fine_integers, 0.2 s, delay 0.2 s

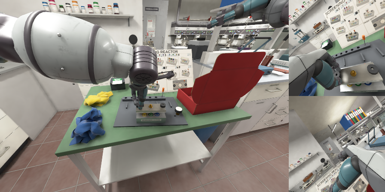R 650 -363 452, 78 57 -26, 62 -75 24, 119, tips 21 -14 152, 30 130 154, 6 130 155. L 657 -64 107, 0 1 -100, -98 -19 0, 19, tips 21 -38 153, 34 -77 155, 9 -78 154. Camera 264 -17 406, 83 -16 -54, -19 -98 0
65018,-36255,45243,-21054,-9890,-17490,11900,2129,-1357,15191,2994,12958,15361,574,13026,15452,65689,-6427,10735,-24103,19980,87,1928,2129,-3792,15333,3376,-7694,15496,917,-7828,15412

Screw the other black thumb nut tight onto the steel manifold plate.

65023,-36261,45236,-21048,-9892,-17491,11900,2125,-1353,15192,2996,12954,15362,572,13023,15453,65683,-6427,10618,-24111,19983,99,3106,2118,-3106,15352,3393,-8448,15511,915,-8566,15419
